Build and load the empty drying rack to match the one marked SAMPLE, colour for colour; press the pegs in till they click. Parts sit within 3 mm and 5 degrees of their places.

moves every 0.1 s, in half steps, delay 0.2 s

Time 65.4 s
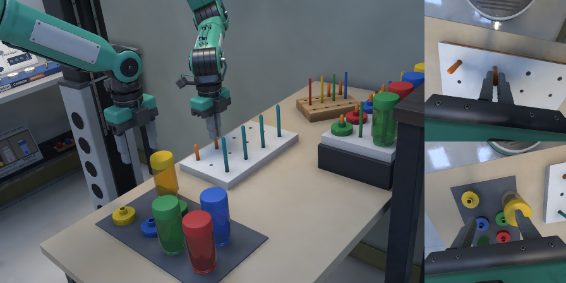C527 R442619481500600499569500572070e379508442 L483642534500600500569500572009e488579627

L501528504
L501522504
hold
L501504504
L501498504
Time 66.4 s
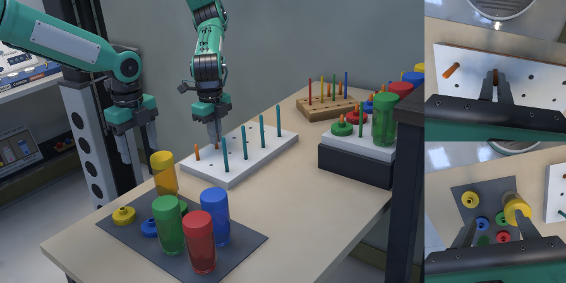C527 R442619481500600499569500572070e379509442 L483644534500600499569501572009e487579627

hold
L498498502
L498484502
L498456502
L503430507
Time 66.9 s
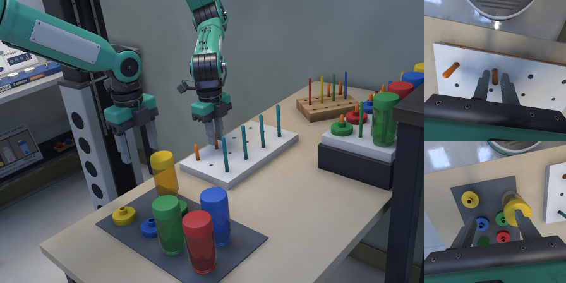C527 R442619481500600499569500572070e379508442 L483641534500600499569500572022e487579627

L513414514
L534424528
L562450547e546484538
L583474561e553480553
L590484564
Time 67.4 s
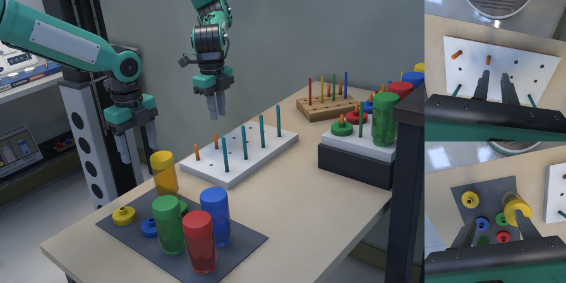C527 R442619481501600500569500572070e379508442 L491624540501600499569500572022e494577633

L586488565
L584490565
L586492565
L586492565
L586492565
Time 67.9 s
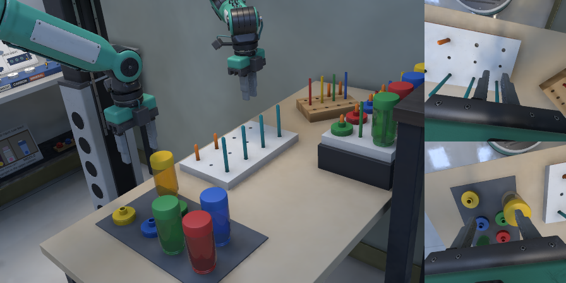C527 R442619481500600499569500572070e379508442 L515621557500600499569500572022e505570650

L588492564
L588490562
L586490563
L586490563
L584492563
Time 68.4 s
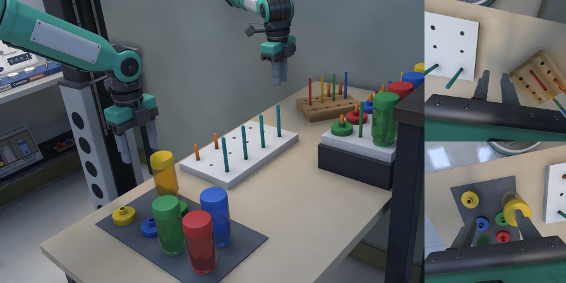C527 R442619481500600499569500572070e379508442 L540619575500600499569500572022e514561664

L586492563
L586492563
L584494563
L584498563
L576506556502500500500
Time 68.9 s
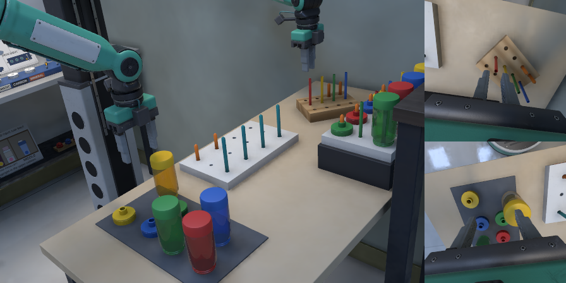C527 R442619481500600499569500572070e379508442 L567618594500600499569500572022e520552674

L562516545
L538516529
L514508511
hold
L496498501
